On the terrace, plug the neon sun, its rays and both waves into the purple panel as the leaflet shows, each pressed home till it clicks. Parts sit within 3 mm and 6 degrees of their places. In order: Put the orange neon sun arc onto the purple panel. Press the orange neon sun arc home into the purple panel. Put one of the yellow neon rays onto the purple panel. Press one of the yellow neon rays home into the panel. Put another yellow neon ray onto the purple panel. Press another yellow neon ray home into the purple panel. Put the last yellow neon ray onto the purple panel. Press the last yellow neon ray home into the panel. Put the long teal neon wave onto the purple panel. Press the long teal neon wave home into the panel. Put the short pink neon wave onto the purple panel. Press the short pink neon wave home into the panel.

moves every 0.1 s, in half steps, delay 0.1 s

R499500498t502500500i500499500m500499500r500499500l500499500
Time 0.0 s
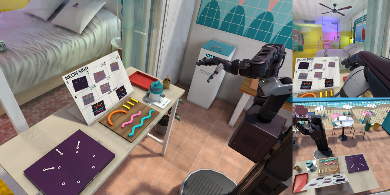C539 R573605425424565495464465586080t513490603i518589604m503590605r489590602l476588586e662591455

Rt500514501i500498500m500486500r500490501l500489505
Rt499524502i500494502m500482501r500480503l498486506
Rt499536501i500491502m500485500r498480502l496482506
Rt501535498r498480499l498482504
Rt502527496i500497500m500498499r500481497l500482502
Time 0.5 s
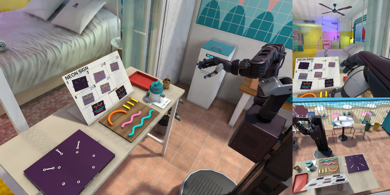C539 R573605425424565495464465586044t512519606i518581606m503572606r488569605l473570593e662591455

Ri500497500r501482496l504483500
Ri500496500r502483494l505484498
Ri500496499r502484492l506485496
Ri500496499r502485491l506486495
Ri500496499r502486490l506486493
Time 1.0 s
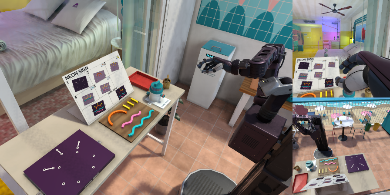C539 R573605425424565495464465586020t514540602i518574606m503571605r490541596l479543591e662591455

Rr502487488l505489493
Rr502489488l503493494
Rr501492489l502496495
Rr501495490l502497496
Rr500498492l502498496
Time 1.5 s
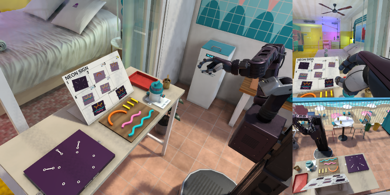C539 R573605425424565495464465586018t514540602i518571605m503571605r493523578l484528581e662591455

Rr500499493l502499496
R496500498r500500494l502499496
Rr500501494l502499496
Rr500501494l502499495
Rr500501495l502500495
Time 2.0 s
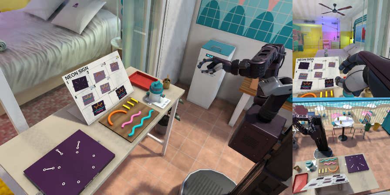C539 R572605425424565495464465586018t514540602i518571605m503571605r493523566l484525573e661591455

Rr500502495l502500495
Rr499502495l502500495
R499492498r499502495l502500495e500490500
R499478498r499503496l501500495e500476500
R499460498r500502497l501500495e500460500
R499448498l501501495e502454499
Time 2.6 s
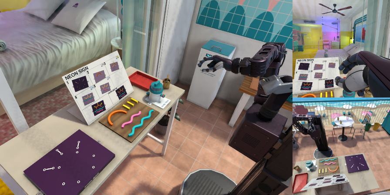C539 R572603425424565495464465586018t514540602i518571605m503571605r492527557l485524565e661589455

R499440498l501501495e502452499
R499446498l501501495e500454500
R499452498l501502495e500454500
R499458498l501502496e500454500
R499454498l500502496e500454500
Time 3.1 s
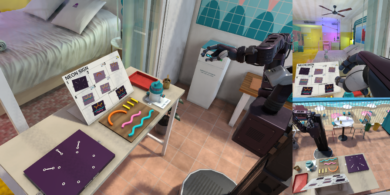C539 R572590425424565495464465586018t514540602i518571605m503571605r493527556l484526557e661578455

R499454498l500502496e500454500
R499452498e500454500
R499456498e500454500
R499462498e501454502
R497474499e499458503
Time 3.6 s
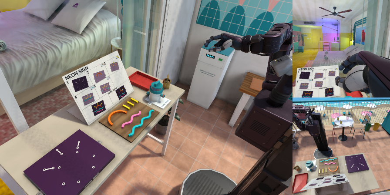C539 R573579424424565495464465586018t514540602i518571605m503571605r493527556l484528553e662567454

hold
hold
hold
hold
hold
R499498498 B500501500
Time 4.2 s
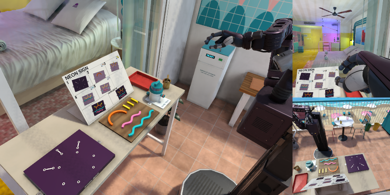C539 R572577425424565494464465586018t514540602i518571605m503571605r493527556l484528553e661562455

B502505502
B505512506
B508521511
B510530514
B513538518
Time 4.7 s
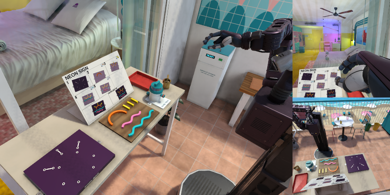C539 R569576422424565493462465586018t514540602i518571605m503571605r493527556l484528553e656562453

B516544521
B518550524
B520556526
B521562529
B523566532
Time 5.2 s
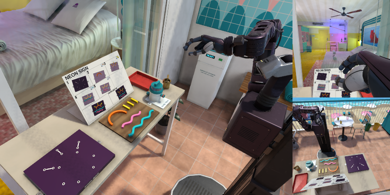C539 R544576403425565488456465583018t514540602i518571605m503571605r493527556l484528553e630562440

B523568533
B524570533
B524571534
B524572534
B524570533
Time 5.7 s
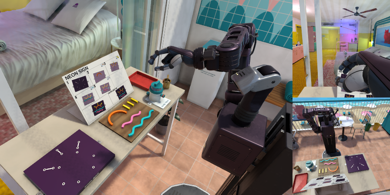C539 R511576371427565479447465577018t514540602i518571605m503571605r493527556l484528553e592562418

B524569532
B523564531
B521560529
B519556527
B517550524
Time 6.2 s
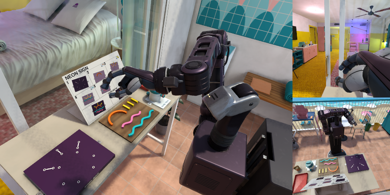C539 R483576336430565471438465570018t514540602i518571605m503571605r493527556l484528553e558562393

B515543521
B513536517
B510528513
B507520509
B504512506
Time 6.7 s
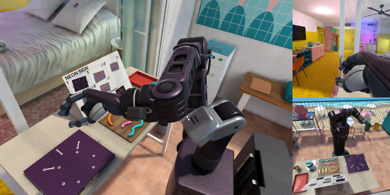C539 R467577313432565466433465566018t514540602i518571605m503571605r493527556l484528553e539562375

hold
hold
hold
hold
hold
